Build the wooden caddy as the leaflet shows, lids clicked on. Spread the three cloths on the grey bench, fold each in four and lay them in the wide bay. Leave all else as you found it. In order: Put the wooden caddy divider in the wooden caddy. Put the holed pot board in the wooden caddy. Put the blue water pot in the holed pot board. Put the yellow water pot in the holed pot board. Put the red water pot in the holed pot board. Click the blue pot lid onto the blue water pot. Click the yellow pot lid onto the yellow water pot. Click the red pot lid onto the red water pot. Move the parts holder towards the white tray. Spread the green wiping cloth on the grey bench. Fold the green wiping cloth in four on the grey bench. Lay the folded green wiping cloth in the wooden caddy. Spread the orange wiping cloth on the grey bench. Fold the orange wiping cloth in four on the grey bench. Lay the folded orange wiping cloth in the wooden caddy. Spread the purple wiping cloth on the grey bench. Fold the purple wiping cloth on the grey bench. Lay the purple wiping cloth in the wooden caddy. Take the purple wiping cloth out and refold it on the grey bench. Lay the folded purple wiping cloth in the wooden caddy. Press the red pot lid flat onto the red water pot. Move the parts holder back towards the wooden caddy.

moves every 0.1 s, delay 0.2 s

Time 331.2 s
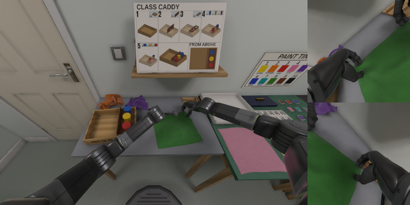C544 R557649378499600507473493596028t515526625i524569625m507569625r490540566l479539559e607577291 L504649366500600507504507400025t515473624i523432625m506433625r490460565l479461559e444616289 E500542

Lt500502501i500499501m500500501r500500497l500500498
Rt501499499 L499501499499500500500r499499498l500499499
R500502499499500500500 L499501500498500500500r499499500
R499502500497500500500 L499502500498500500500r500499501l500500501
R499502500497500499500t500499500m500499500 L499502500498500500500t500503501r500500502
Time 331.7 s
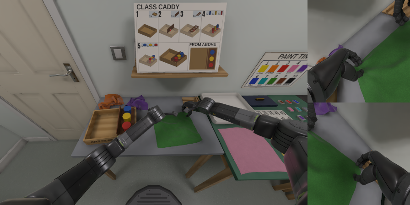C544 R557649377499600506473493596028t515525624i524569625m507569625r490540566l479539559e607577291 L504649366500600506504506400018t515468623i524434625m506435625r490460561l479460555e444616289 E500542

R499502500498500499500t500504500i500498500m500497499r500500499l500500499 Lr500500502l500501502
Rt501509499i499496499m500495499r500500497l500500497 Lr500500502
Rl501500497
Ri500497499r500500497 Lr500500501
R499501499t500501500i500499500r500500497l501501498 Ll500500501
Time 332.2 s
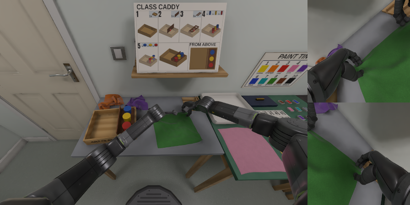C544 R557649378499600503473497596020t516531623i523566625m506565624r490540564l479539557e606576292 L504649366500600504504504400019t515469623i523434625m506435625r490459563l478461557e444615289 E500542

R499501499t499498501r500500497l500500498 Lr500500501
Rt499497501r500501498l500501498
R500502499m500501501
Rt500496501i501501501r500501501l500500501
R500502499
Rr500500502l500499502
Rr500500502l500500502
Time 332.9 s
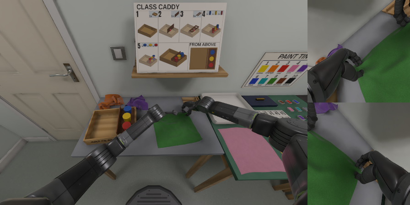C544 R557649378499600503473497596016t515533623i523565625m506564625r490541561l479540555e606576292 L504649366500600504504504400019t515469623i523434625m506435625r490459565l478461558e444615289 E500542

Rt499496501
Rt500500501i500499500m500498500 Lt500498500i500502500m500502500l501500500
Rt500505499i499497499m500496499r499500498l500500498 Lt500494499i500504499m500504499r500500497l501499498
Rt500506499i499496499r499500497 Lt501493498i500505499m500504498
Rm500497499l501501498 Lt501494498m500504498r500500497l501500497
Ri500498500r500501497l501501498 L499502499r500500497l500500498
R500502499t500502500i500498500m500498500l501501498 Lt500498500i500501500m500501500l500500498
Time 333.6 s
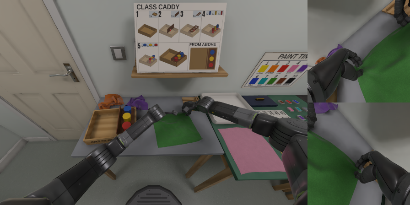C544 R557649378499600503473497596010t515536622i523562624m506561624r490541561l478540555e606576292 L504650366500600504504504400011t515464623i524438624m506439624r490459562l479460557e444615289 E500542

Rr500501497l500500498 Lr500500497l500500498
Rt500502500i500498500m500498500l500500498 Li500502500m500501500l500499498
Rt500502500i500498500r500501498l500501498 L499503499t500498500m500502500r500499498l500499498
Rm500498500 Lr500499498l500499498
R500503499t500502500i500498500r500501499 Li499502500m500502500
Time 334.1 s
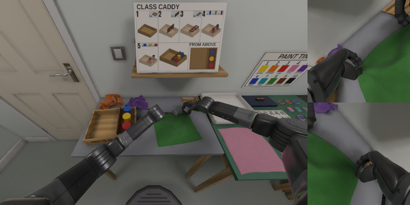C544 R557650378499600503473497596004t516539622i523559624m506558624r490542558l479541553e606576292 L504650366500600504504504400006t516461622i524440624m506440623r490459559l479460554e444615289 E500542

Rt500503499m500498499 L498502498t500498500r499499499l500499499
Ri500498500
Ri500498500m500498500 Li500502500m500501500r499498499
R500502498 L499503499t500498499m500502500
hold
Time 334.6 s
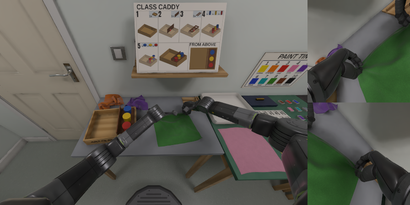C544 R557650378499600503473496596000t516541622i523557624m507556623r490543556l478542551e606576292 L504650366500600504504504400000t516458622i523443624m506443623r490458556l478458551e444615289 E500542

Rt500503499 Li500501500
Rt500504499i500498499
Lt500498500
Rm499499499
Li500501500m500501500
Lt500497499m500502500
R500500498m500498500 L499500497i500502500
R500497496500500500500i499498500 L499497496499500501500
R501493495501500500500 L499493495
R501489494502500500500 L499489494501500501500i500502499m500502499
R500487493503500500500 L499488492502500500500t500497499
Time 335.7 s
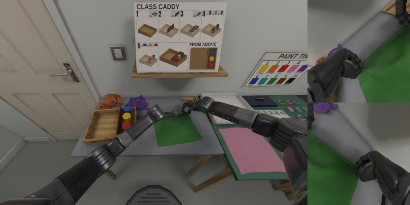C544 R557649377499600503473497596000t516541622i523556624m506555624r490543556l478542551e607576291 L504649366500600504504504400000t516458622i523444624m506445624r489457556l478458551e444615289 E500542

R500487490503499501500 L500488490503501500500
R501488488504498501500 L501489489503501500500
R502489488504498501500 L502488488504501500500
R501489487504498501500 L502488487504502500500
R501488487504498501500 L502489487504502500500
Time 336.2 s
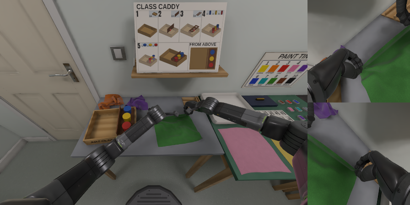C544 R558644373498600508472492595000t515541622i523556624m506554624r490543556l478542551e612574286 L504644362499600507503507400000t516458622i523444624m506446624r489457556l478458551e443616288 E500542

R502490486504498502500 L501491486504502500500
R502492485504498502500m500498499 L501492485505502500500
R502494485504498502500 L502493485505502500500
R502493485505498502500 L502493485505502500500
R502494486504498501500 L502494486504502500500
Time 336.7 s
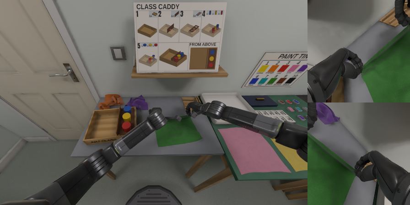C544 R559639367495599515469484594000t515541622i523556624m506554624r490543556l478542551e618573279 L505639356499599515500515401000t516458622i523444624m506446624r489457556l478458551e440619285 E500542

R501494487504498501500 L501495487504502500500
R500496489503499501500 L501496489504501500500
R501496491503499501500 L500496491503501500500e495501498
R500497494 L500497494
hold
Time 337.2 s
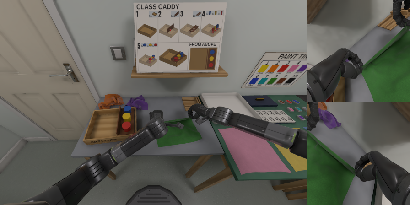C544 R560637361492597522466477591000t515541622i523556624m506554624r490543556l478542551e622573272 L506637350500597523497523403000t516457622i523444624m506446624r489457556l478458551e437621281 E500542

R499499499
hold
hold
hold
hold
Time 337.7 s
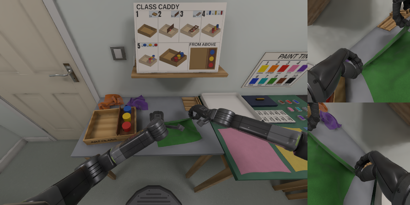C544 R560636359491597524466475591000t515541622i523556624m506554624r490543556l478542551e623573270 L506636348500597524496524403000t516457622i523444624m506446624r489457556l478458551e437621281 E500542

hold
R500499496501499501500 L500500496502501500500
R500500493503499501500 L500501493503501499500
R501501490504499501500 L500502490504502499500
R501502489504499502500 L500501489505502499500
R502502488504499502500 L501502487506502500500
R501503487504498502500 L501503487506502500500
R501503486505498502500e504513479 L501504487506502499500
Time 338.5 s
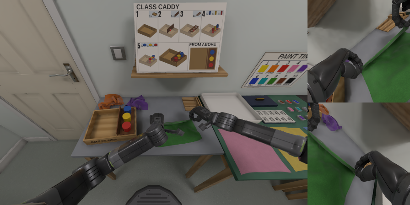C544 R561637356489595528465470589000t515541622i523556624m506554624r490543556l478542551e625574266 L507637345502595530494530405000t516457622i523444624m506446624r489457556l478458551e434623278 E500542

R501504486505498502500e503521474 L501504486505502499500
R501506486505498502500e500526472 L501506486505502499500
R502507488505499502500e498526472 L501508487505502499500
R502508488505499502500e496525472 L501509488505502500500
R502508488504499502500e496522474 L501508488505502500500
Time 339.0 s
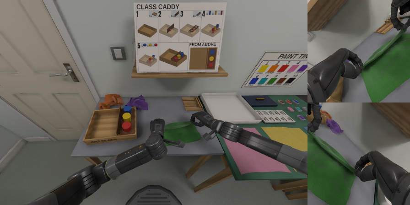C544 R561639350485593535463462585000t515542622i523556624m506554624r490543556l478542551e627582255 L508639339503592538491538408000t516457622i523444624m506446624r489457556l478458551e431626273 E500542

R502508489504499502500e495519476 L501508489505502500500
R502508489504499502500e495516479 L501507490504501499500
R502508491504499501500e495514481 L501507491503501499500
R501508492503500501500e495513484 L501507492503500499500
R500506493502500501500e495510486 L500506493
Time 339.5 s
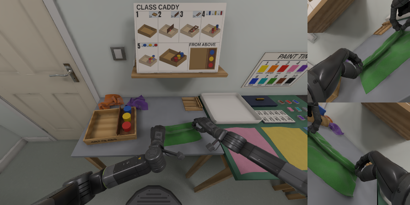C544 R563643344480589542463453580000t515542622i523556624m506554624r490543556l478542551e624593243 L509643333506588547489547412000t516457622i523444624m506446624r489457556l478458551e428628268 E500542

R500505494e496508489 L500506494502500500500
R500502497501500500500e497504494
hold
hold
hold
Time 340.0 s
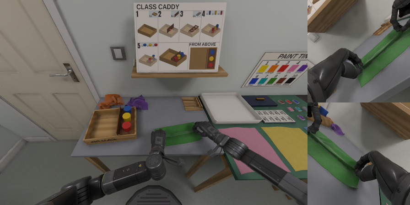C544 R563646341479587545463450579000t515542622i523556624m506554624r490543556l478542551e622597236 L509646330506586550489550414000t516457622i523444624m506446624r489457556l478458551e427629265 E500542

L499500500
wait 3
R500500501
R499500502 L500500501
hold
hold
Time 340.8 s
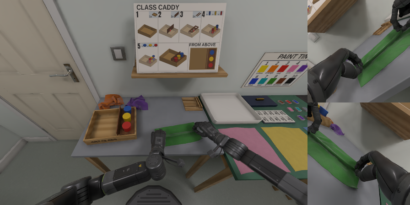C544 R563647341479587545464450579000t515542622i523556624m506554624r490543556l478542551e622598236 L509647330506586550489550414000t516457622i523444624m506446624r489457556l478458551e427629265 E500542

L499499501
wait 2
R500499498499500500500 L499500498499500500500
R500499495498499499500 L500499495497500500500
R500499493497498498500e505492500 L501499493496500500500
R501499492496498498500e506491500 L501498493496500500500
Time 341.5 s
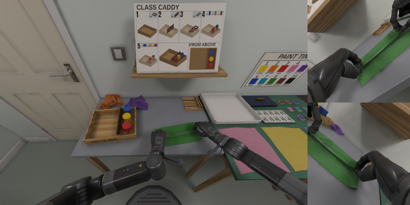C544 R563647341479587545463451579000t515542622i523556624m506554624r490543556l478542551e622597237 L510647330506587549489550414000t516457622i523444624m506446624r489457556l478458551e427629265 E500542

R501499493496498499500e506490500 L500498493497500500500
R500498494497499499500e505490501 L500499494497500500500
R499498497
L500500499499500500500
L499499500
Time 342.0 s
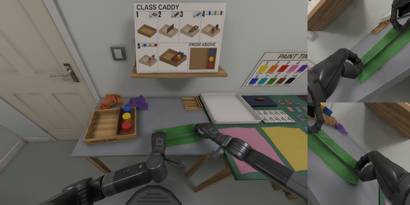C544 R564646337480590539460456580000t515542622i523556624m506554624r490543556l478542551e625593237 L510647326506590544488544411000t516457622i523444624m506446624r489457556l478458551e428630264 E500542

hold
hold
R499498500498499498500m500499499 L499498501497500500500m500501500
R499496501495499497500t500497500i501502500m500503500r500499502l501499502 L499497501494500500500t500503501i500498501m500497501r500501502l501501502
R499495501494500496500t500489502i501508501m500509501r500498506l501499503 L499495501493500501500t499511502i500492501m500490501r501502506l501503504
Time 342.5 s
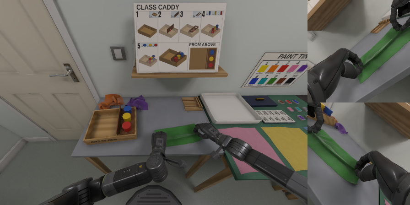C544 R564647337480590539460456581000t515542622i523556624m506554624r490543556l478542551e625592237 L510647326506590543488544411000t516457622i523444624m506446624r489457556l478458551e428630264 E500542

R499495501493500496500t500485502i501511501m500512501r500496507l501498507 L500495500492500501500t499516502i500489501m500488501r501502508l501502507
R499494501494500497500i500509501m500509501r500499507 L500494501493500501500m500491501
R499493501495500498500r500500504l500499504 L500493501495500501500r500501505l500500503
R499494500496500498500r500500502 L499493501496500501500r499500502l500500502
R499493501497499498500r500500501l500500501 L499493501496500500500r500500501
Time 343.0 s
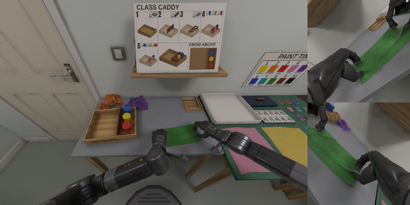C544 R564645337485594530457467584023t515528624i524566625m506566625r490540564l479540557e627587242 L510645326505594533488533406022t515471624i523434625m506434625r491459564l479461558e431629266 E500542

R498493501497500498500 L499494501496500500500e503497508
R498494502497500499500 L499495501497500500500
R498495501497500499500 L499495502497500500500
R500496501497500499500 L499496501497500500500
R499497500 L499497501
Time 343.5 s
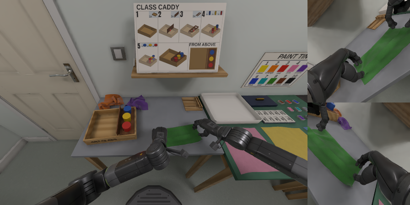C544 R564642337488596524456473586026t515526624i523567625m506567625r490540566l479539559e628584245 L510642326504596526488527404026t515474624i523433625m506433625r490459566l479461559e433628269 E500542

hold
R499499500
hold
hold
R499499500
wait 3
R496499503498501498500i500499500 L500500505498499500500t500499500i500501500m500501500
R492500507496502497500t500505499i500497499m500498499r500500499l500500499 L501500510495497501500t500494499i500503499m500503499r500500499l500500499
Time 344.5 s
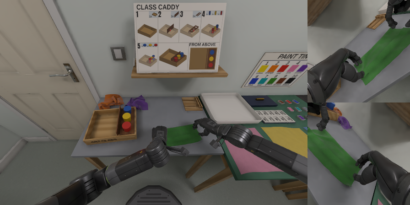C544 R564641337489597521456476587026t515526624i523567625m506567625r490540566l479540559e628584246 L510641326504597524488524404026t515474624i523433625m506433625r491459566l479461560e434628270 E500542

R489501510493503496500t500501500i500498500m500499500r499500500l500499500 L502501514492496501500t500499500i500501500m500501500r499500500l501500500
R489503510491504496500t500501500i500499500r499500500 L503502515490496501500t500496499i500502499m500502499r500500499l500500499
R490504509490505495500t500504500i500498500m500498500r500500498l500500499 L502505513490496501500t500501500i500500501m501500500r500500501l500500501
R492506506491505495500t500500501i501500500m500499500r501500500l500500501 L501507510490496501500t500498500i500501500m500501500r500501500l500501500
R495508503494503497500t500501500i500499500l501500500 L500509505493497500500t501495499i500502499m500503499r500500498l500500498
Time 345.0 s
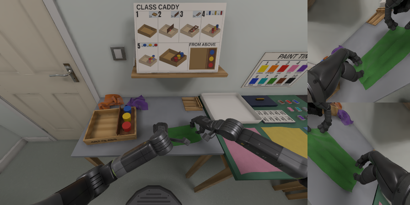C544 R560642340495599511459488591022t515528624i523565625m506566625r489540566l479539559e624589253 L511642331501599512493512401019t515470623i523435625m506435625r490459565l479461559e439626273 E500542

R499508501497502498500t499498500i500501500l501500501 L499508501497498500500t500502501i500499500m500499501r500500501l501500500
R500505499 L499505499i500498501m500498501r500500501l500500501
R499501499 L499501499500500500500
hold
hold
